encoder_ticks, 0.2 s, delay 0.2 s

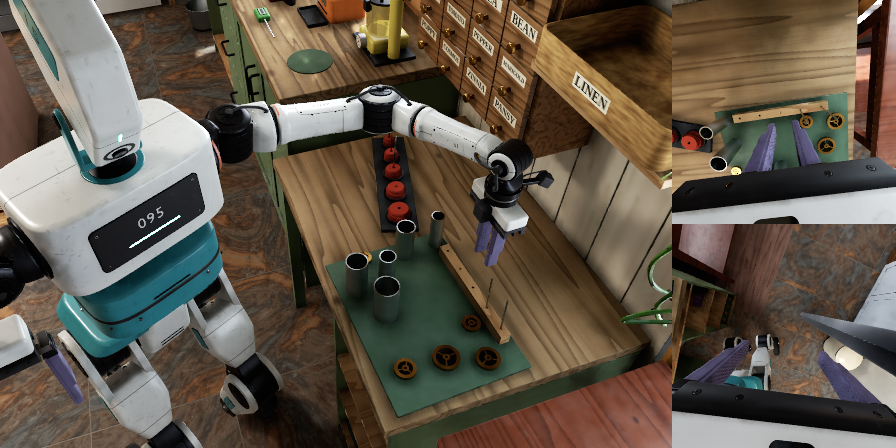R joints -2 123 34 118 -46 99 -125, 300 -310 396, -1 0 -100, -22 -97 0, 128. L joints 79 66 -72 68 -97 97 -114, 488 532 171, -1 0 -100, 91 -43 -1, 30. Torso joints 317. Base. Camera 852 -265 1128, -49 48 -72, 71 70 -2
2029,3444,2437,3387,1526,3170,624,128,2950,2800,1229,2823,942,3146,749,30,317,0,0,2048

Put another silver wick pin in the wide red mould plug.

2028,3444,2437,3387,1527,3170,624,128,2964,2708,1225,2726,917,3135,726,30,317,0,0,2048
